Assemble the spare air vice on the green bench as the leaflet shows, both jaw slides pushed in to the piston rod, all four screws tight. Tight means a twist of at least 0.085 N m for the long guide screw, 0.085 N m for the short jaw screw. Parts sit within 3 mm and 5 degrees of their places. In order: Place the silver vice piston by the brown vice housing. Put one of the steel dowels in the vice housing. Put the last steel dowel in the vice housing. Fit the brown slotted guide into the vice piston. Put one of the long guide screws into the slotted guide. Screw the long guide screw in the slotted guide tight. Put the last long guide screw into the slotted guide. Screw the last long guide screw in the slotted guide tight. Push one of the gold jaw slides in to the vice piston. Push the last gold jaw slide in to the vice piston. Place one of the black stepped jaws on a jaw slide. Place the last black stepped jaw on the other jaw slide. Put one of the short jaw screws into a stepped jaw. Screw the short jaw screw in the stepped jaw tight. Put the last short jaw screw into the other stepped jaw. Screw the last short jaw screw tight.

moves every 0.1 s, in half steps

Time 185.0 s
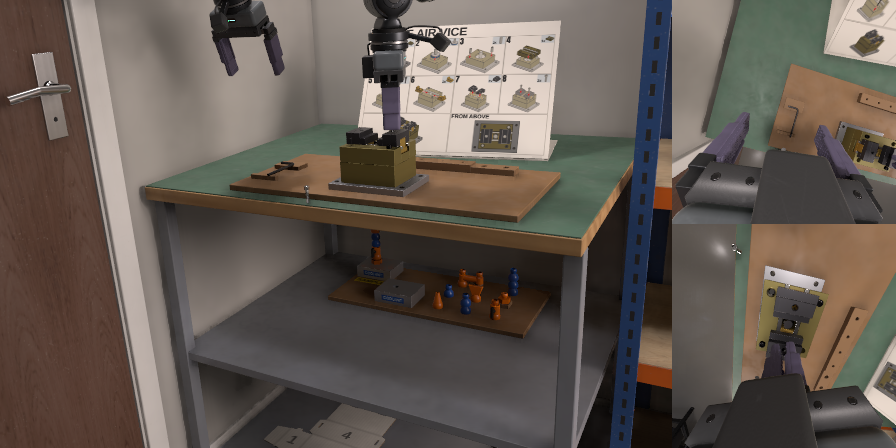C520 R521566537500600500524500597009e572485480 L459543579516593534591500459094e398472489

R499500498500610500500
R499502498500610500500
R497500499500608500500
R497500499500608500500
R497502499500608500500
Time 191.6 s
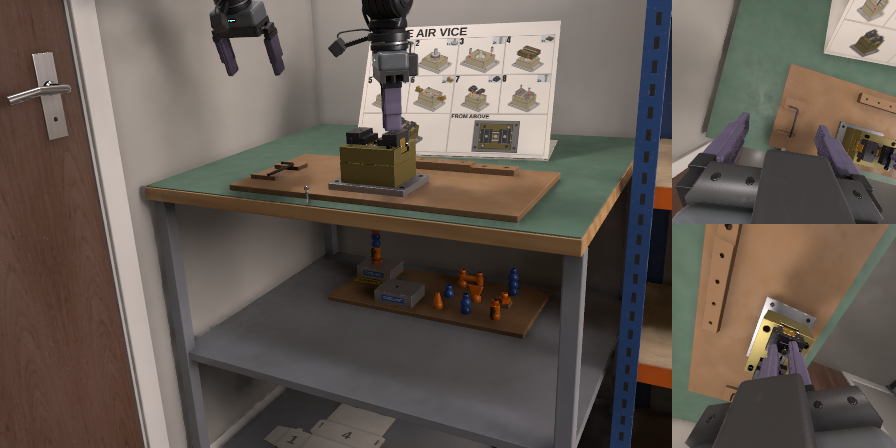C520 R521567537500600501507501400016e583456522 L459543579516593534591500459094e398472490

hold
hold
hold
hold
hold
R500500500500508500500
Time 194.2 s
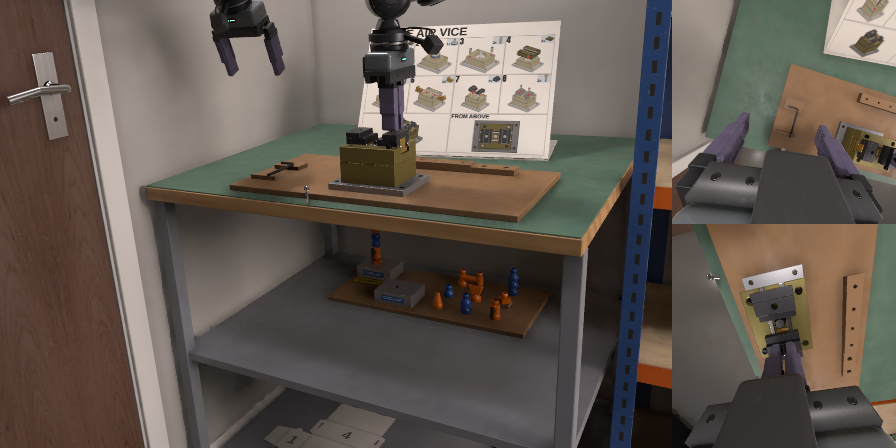C520 R522567537501600500561499579009e567488474 L459543579516593534591500459094e398472489

R496500500500608500500
R496500500500608500500
R497500499501608502500
R497500499501608502500
R497500499500608500500
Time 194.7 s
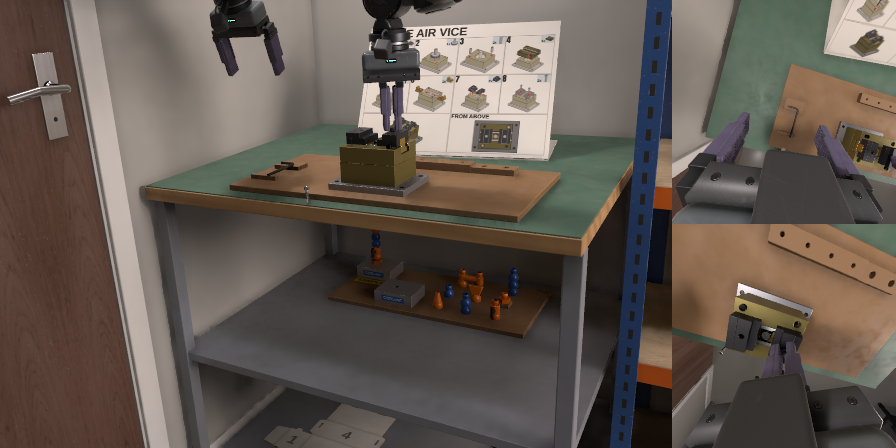C520 R522567537500600500599500488009e555491460 L459543579516593534591500459094e398472489

R497500499500610500500
R497500499500610500500
R497500499500608500500
R497500499500608500500
R497500499500610500500
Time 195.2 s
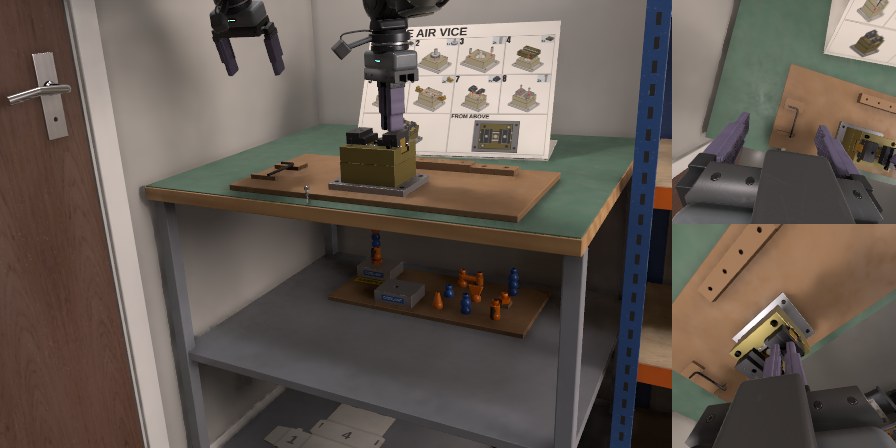C520 R522567537500600500540500408009e549491453 L459543579516593534591500459094e398472490

R497500499500610500500
R497500499500608500500
R497500499500608500500e486500499
R497500499500600500500
R497500499500562500500
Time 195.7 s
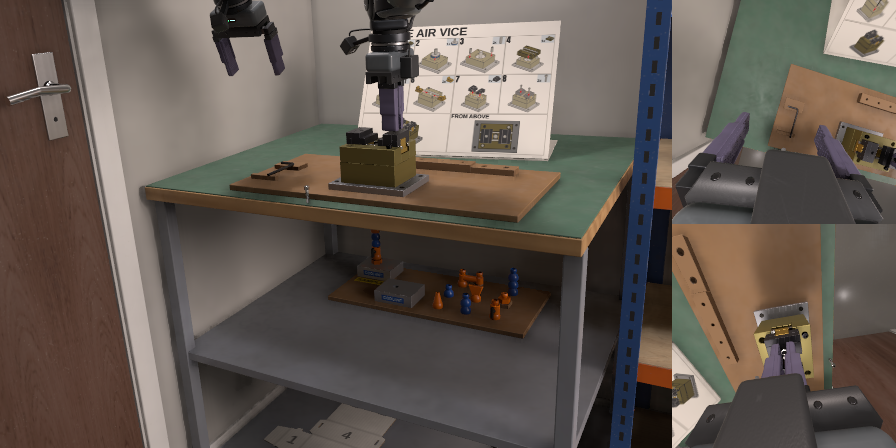C520 R522567537500600501443501418009e544491452 L459543579516593534591500459094e398472490

R497500499500522500500
hold
hold
R497500499500498500510
R497500499500498500507
hold
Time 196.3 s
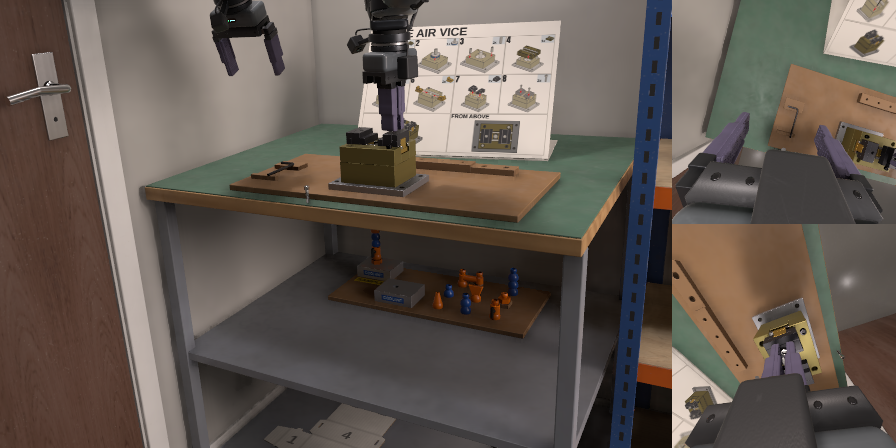C520 R522567537500600501435501424013e543491452 L459543579516593534591500459094e398472490

hold
hold
hold
R498500501500474500500
R500500500500430500500
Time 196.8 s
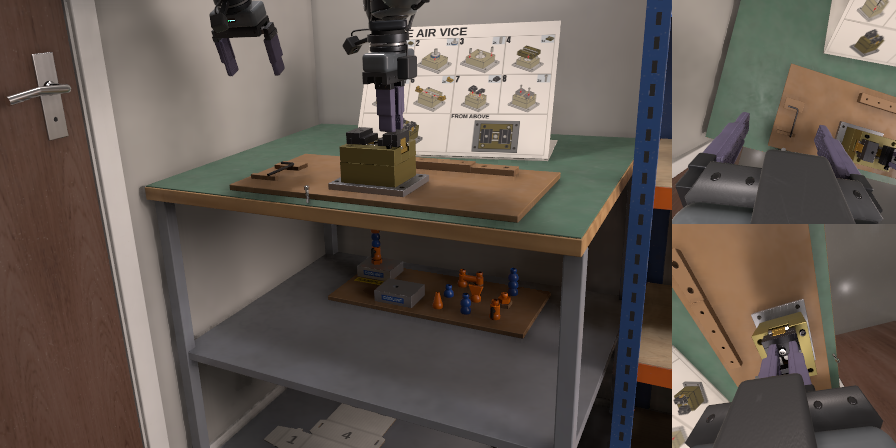C520 R521567537500600501448501415016e544491452 L459543579516593534591500459094e398472490

R503500501500402500500
R501500502500394500500
R498500501500392500500
R500500500498390501500
R502500499498392501500
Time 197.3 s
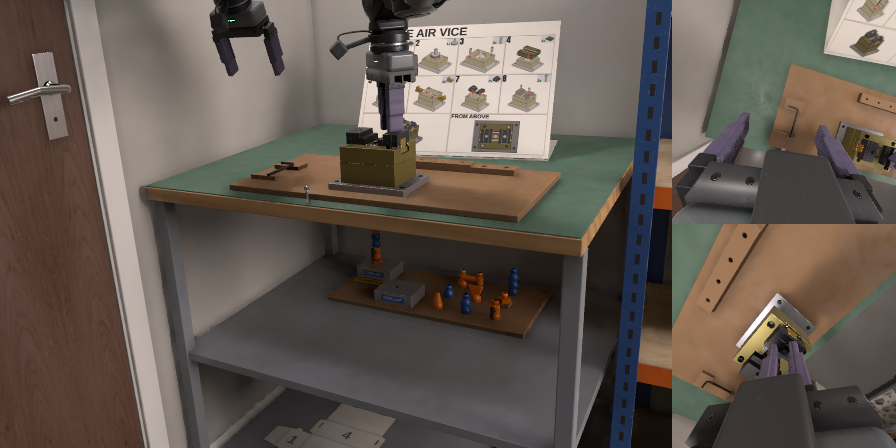C520 R521567537500600500546500411016e549491454 L459543579516593534591500459094e398472490

R500500500500392500500
R500500500500392500500e525502527
R500498500498392501500
R500498500498394501500
R497500499498392501500
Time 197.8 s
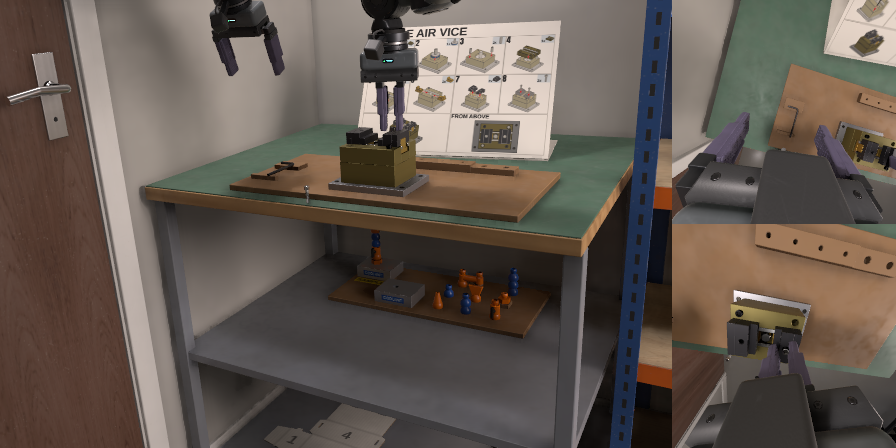C520 R521567537500600500600500494016e555491460 L459543579516593534591500459094e398472489

R500502500500392500500e535494544
R501500502500392500500
R501500502500392500500
R500500500498392501500
R502500499497394499500
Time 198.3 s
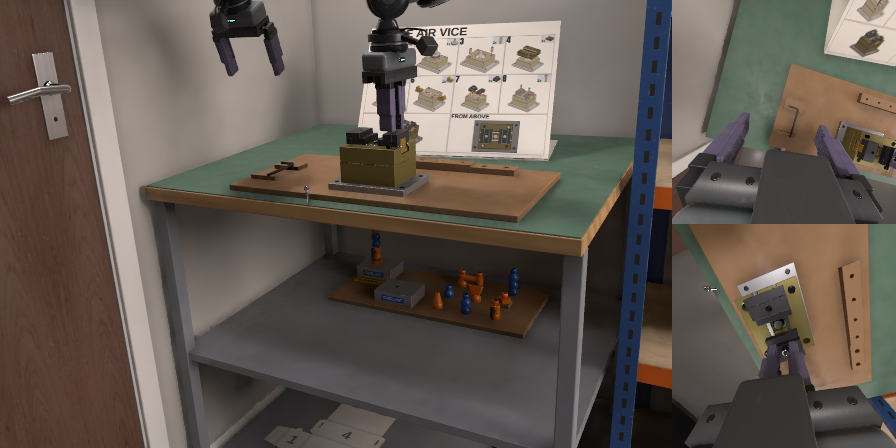C520 R522567537500600500555500583016e567488473 L459543579516593534591500459094e398472490

R498500501500394500500
R498502501500392500500
R502500499497392499500
R500500500498392501500
R498500501498392501500
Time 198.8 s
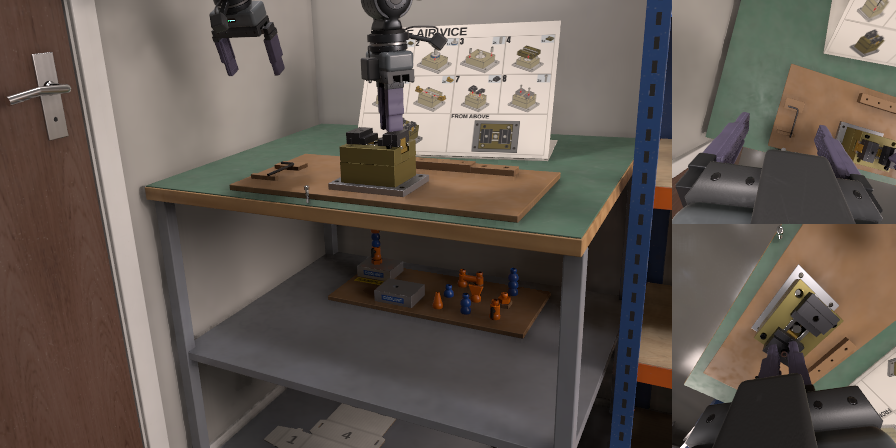C520 R521567537501600500457500590016e577481488 L459543579516593534591500459094e398472489

R500500500500392500500
R499498503500392500500
R500500500500392500500
R500500500498392501500
R500500500498392501500
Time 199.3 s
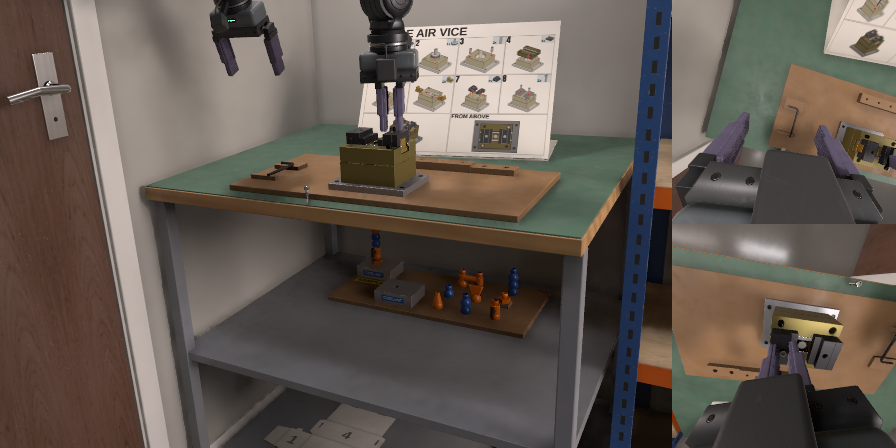C520 R521567537501600500400501509016e583473501 L459543579516593534591500459094e398472489

R501498502500392500500
R500498500500392500500
R500500500500390500500
R500500500500392500500
R500500500498392501500
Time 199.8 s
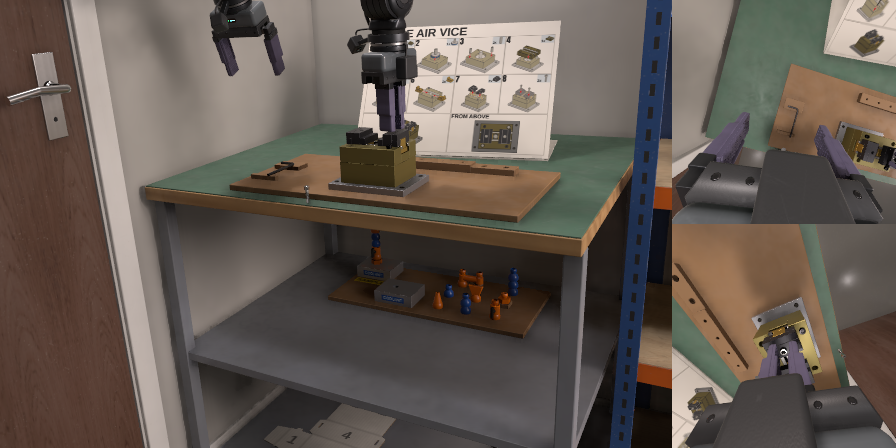C520 R521567537500600501441501419016e584464513 L459543579516593534591500459094e398472489

R500500500498392501500
R499498503500392500500
R500498500500416500500
R500500500500460500500
hold
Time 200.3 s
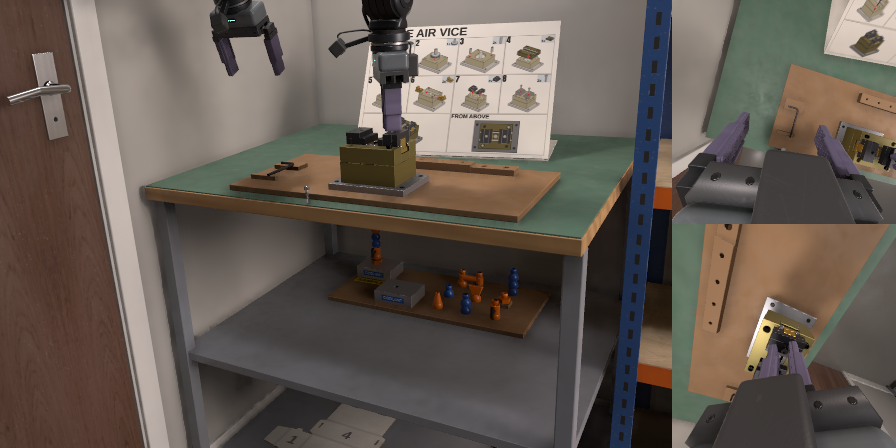C520 R521567537500600501507501400016e583455523 L459543579516593534591500459094e398472490

hold
hold
R500500500500500500484
hold
hold
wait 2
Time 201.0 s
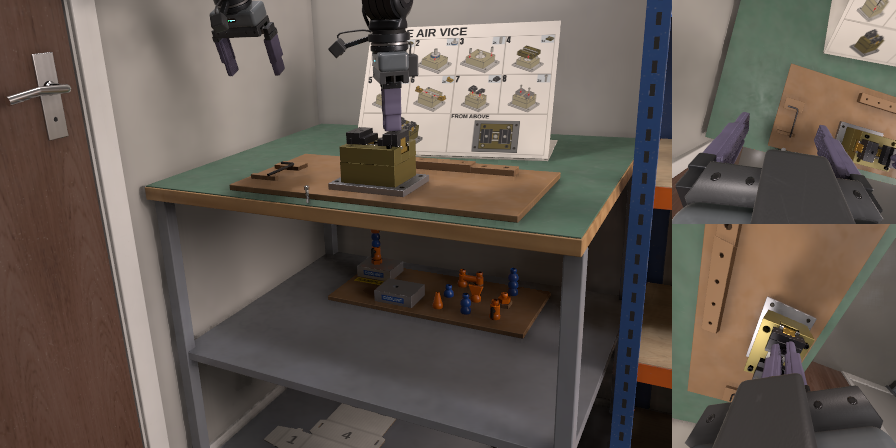C520 R521567537500600501507501400009e583455523 L459543579516593534591500459094e398472489

hold
R500500500500524500500
R500500500500568500500
R500500500500600500500
R499500498500608500500
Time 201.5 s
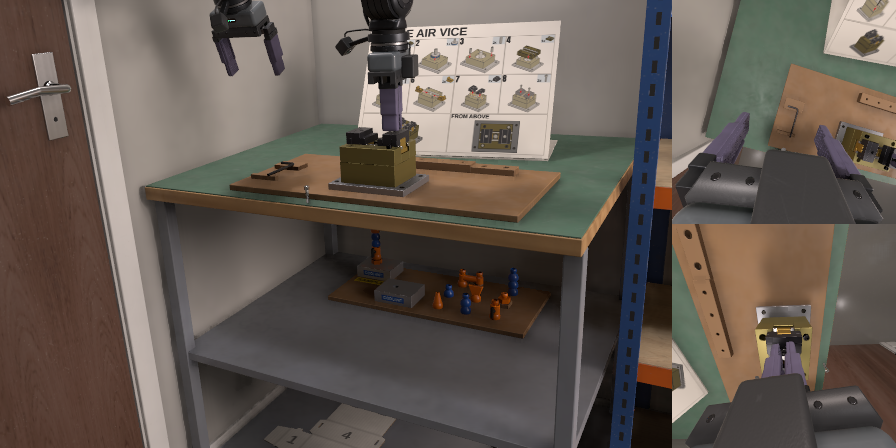C520 R521567537500600501454501411009e584460518 L459543579516593534591500459094e398472489

R499500498500608500500
R499500498500610500500
R499500498500610500500
R499500498501608502500
R499500498501608502500
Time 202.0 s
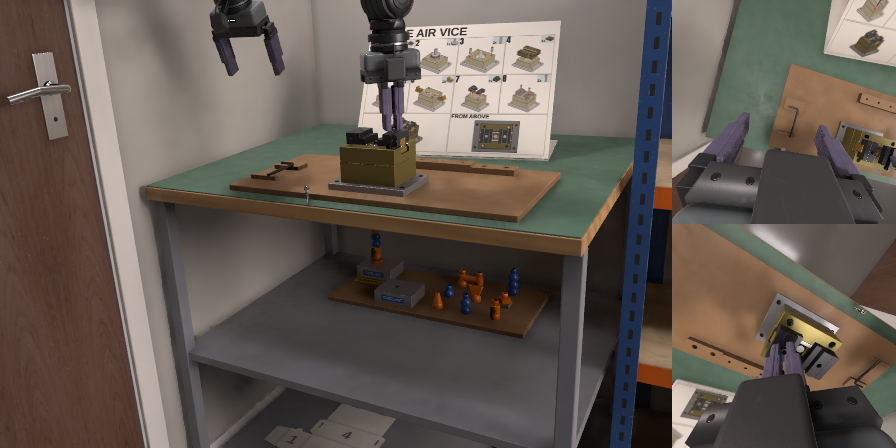C520 R522567537501600501400501495009e584470505 L459543579516593534591500459094e398472489

R499500498498608501500
R496500498498608501500
R496500498500608500500
R496500498500608500500
R497500499501608502500
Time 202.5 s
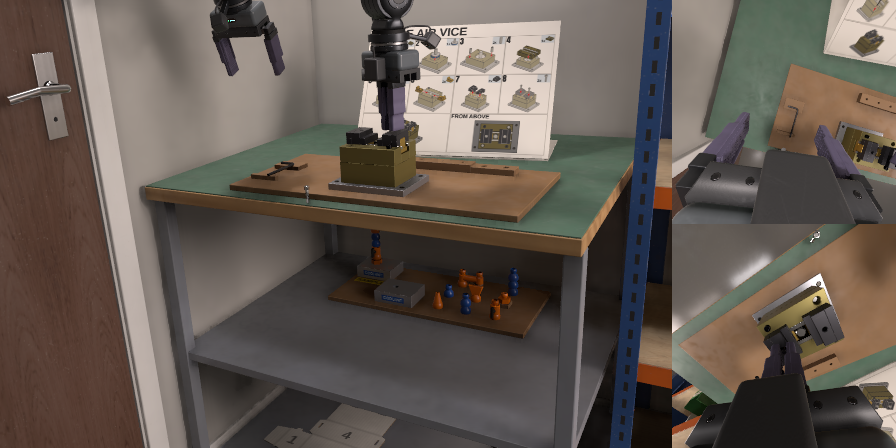C520 R522567537501600500445500583009e580478493 L459543579516593534591500459094e398472489

R496500498501610502500
R496500498500608500500
R497500499498608501500
R496500500498608501500
R496500500500608500500
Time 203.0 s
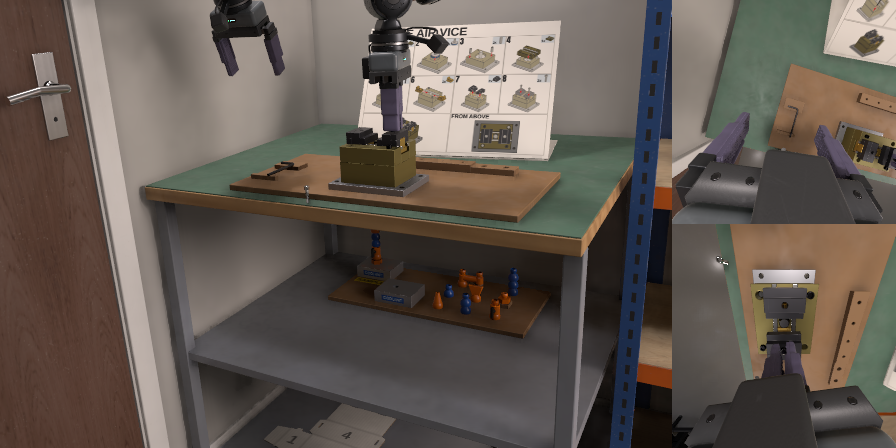C520 R522567537501600499543500590009e571486480 L459543579516593534591500459094e398472489

R496500500502610499500
R497500499501608502500
R497500499501608502500
R497500499500608500500
R497500499500610500500
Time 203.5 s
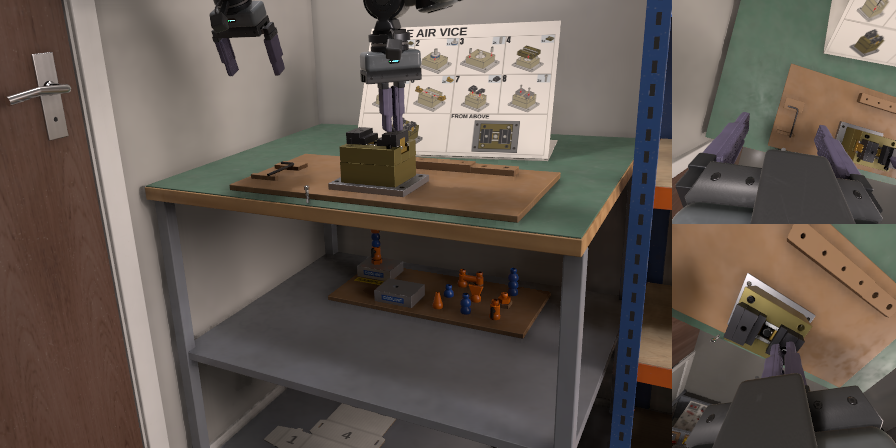C520 R522567537500600500600500509009e559490465 L459543579516593534591500459094e398472489

R498500501500610500500
R498500501500608500500
R498502501502608499500
R498502501502608499500
R498502501500610500500
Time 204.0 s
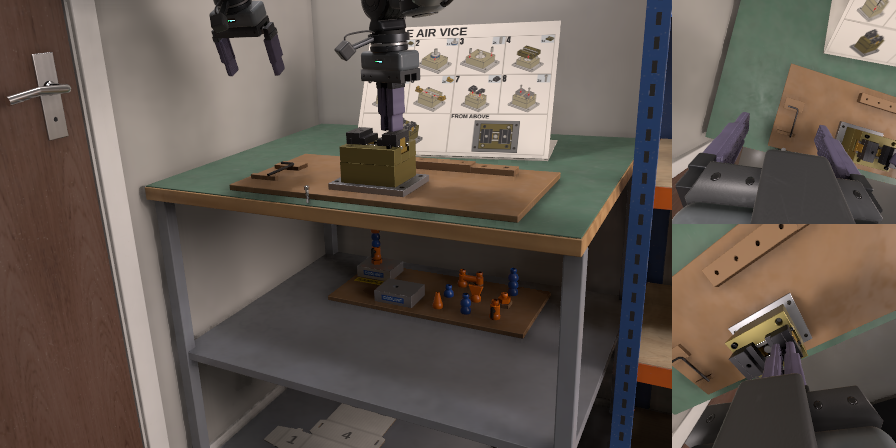C520 R521567537500600500558500419008e551491455 L459543579516593534591500459094e398472489

R499502498500608500500
R499502498500608500500
R499502498500608500500
R499502498500608500500
R499502498500610500500
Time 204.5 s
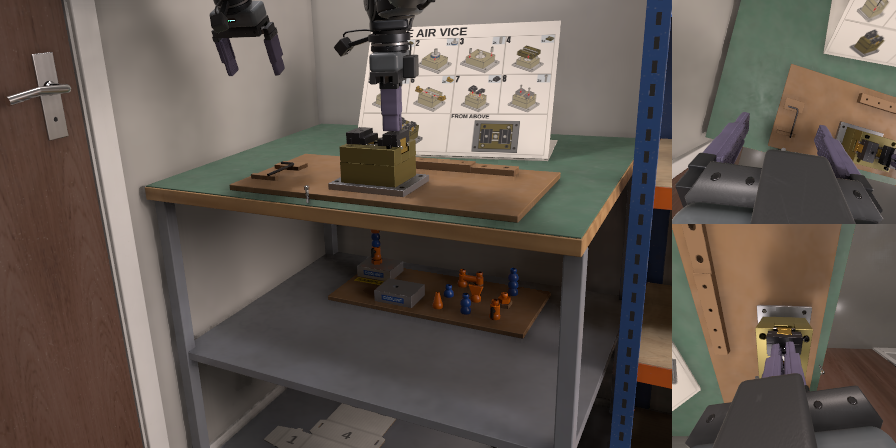C520 R522567537500600500460500408008e545491452 L459543580516593534591500459094e398472490

R499502498500584500500e490500499
R498502497500540500500
hold
hold
R499500498500500500500
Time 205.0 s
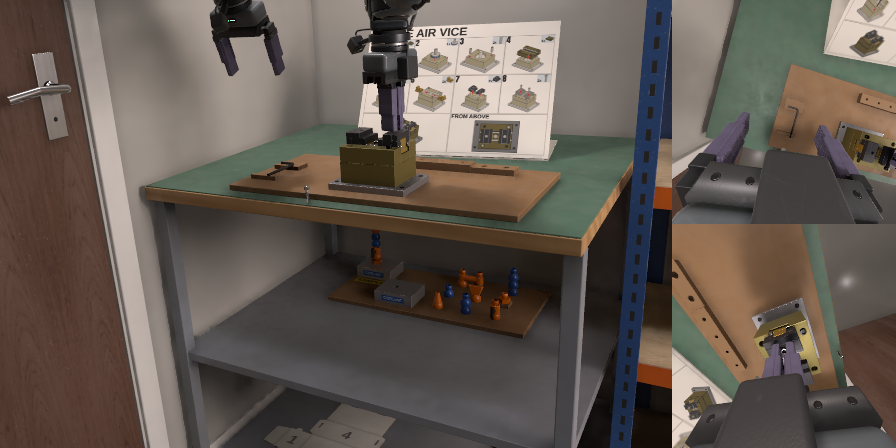C520 R522567537500600501435500424008e543491452 L459543580516593534591500459094e398472490

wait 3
R500500500500500500500
hold
hold
R499500498
R499500498500500500510
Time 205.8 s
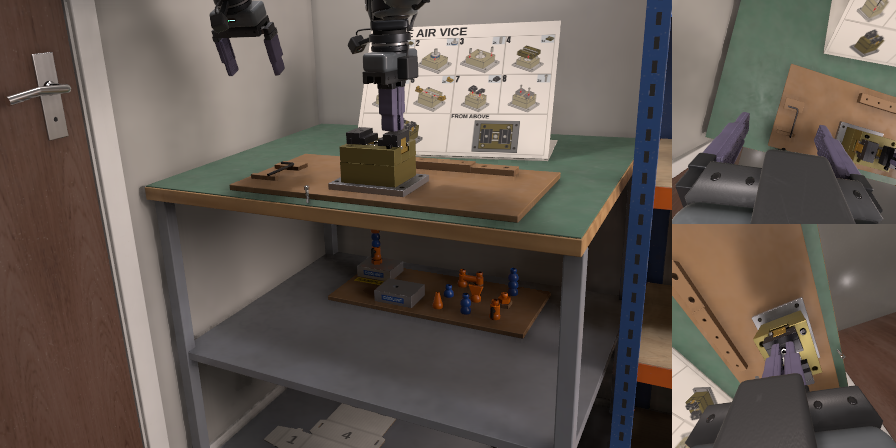C520 R522567537500600501434501424008e543491452 L459543579516593534591500459094e398472489

R499500498500500500508
hold
hold
R500500500500498500500
R501500502500468500500
